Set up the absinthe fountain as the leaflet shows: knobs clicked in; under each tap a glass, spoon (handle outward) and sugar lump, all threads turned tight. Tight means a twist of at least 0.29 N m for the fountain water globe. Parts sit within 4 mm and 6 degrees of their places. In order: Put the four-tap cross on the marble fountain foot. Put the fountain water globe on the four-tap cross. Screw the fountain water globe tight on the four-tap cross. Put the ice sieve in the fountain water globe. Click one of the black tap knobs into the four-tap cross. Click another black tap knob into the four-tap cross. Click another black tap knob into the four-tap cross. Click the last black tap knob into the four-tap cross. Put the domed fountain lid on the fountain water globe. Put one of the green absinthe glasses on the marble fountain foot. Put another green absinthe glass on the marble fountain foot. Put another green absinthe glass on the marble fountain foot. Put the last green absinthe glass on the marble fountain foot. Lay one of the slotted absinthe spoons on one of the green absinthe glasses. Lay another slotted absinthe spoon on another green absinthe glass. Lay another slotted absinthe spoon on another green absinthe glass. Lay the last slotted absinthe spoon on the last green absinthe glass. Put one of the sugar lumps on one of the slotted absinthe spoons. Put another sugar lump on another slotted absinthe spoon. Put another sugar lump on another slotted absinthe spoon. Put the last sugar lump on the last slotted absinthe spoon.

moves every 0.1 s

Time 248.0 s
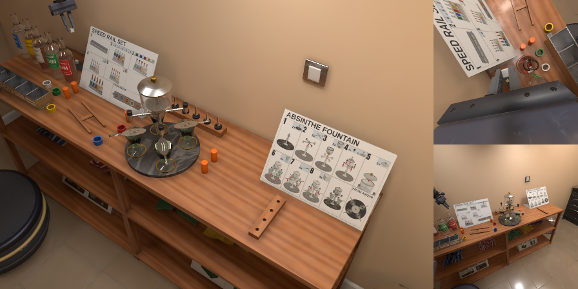C545 R334753692525591468421500438015e261687651

B499483500
B499474500
B499466500
B499458500
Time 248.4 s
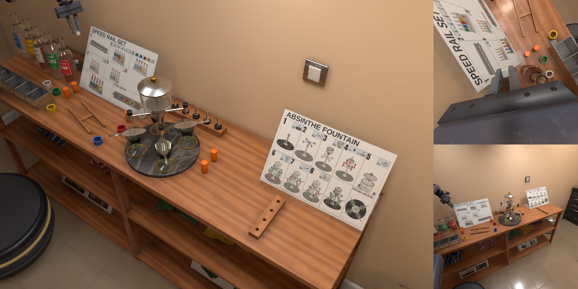C545 R344753684525591468421500438015e270686645

B499452500
R500499499 B499445500
B498440499
B498436499
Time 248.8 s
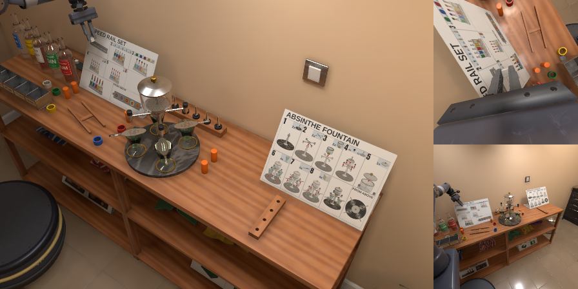C545 R365753669525591468421500438015e289687630

B498434500
B498431500
B498431499
B498431499
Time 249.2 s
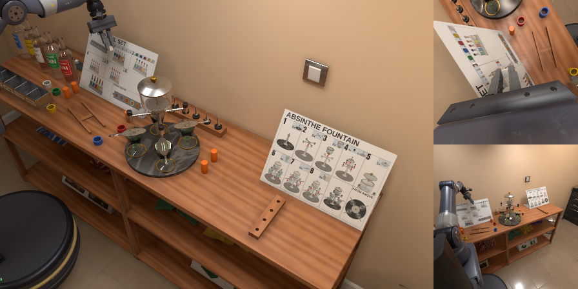C545 R389753651525592468421500439015e313687613

B498433500
B498437500
B498440500
B499445500
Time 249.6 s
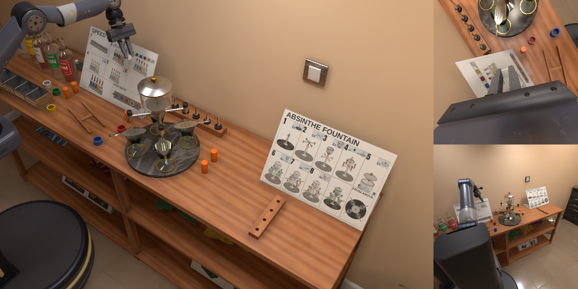C545 R411753634524592468421500439015e335687595

B499452500
B499459500
B499466499
B499474499
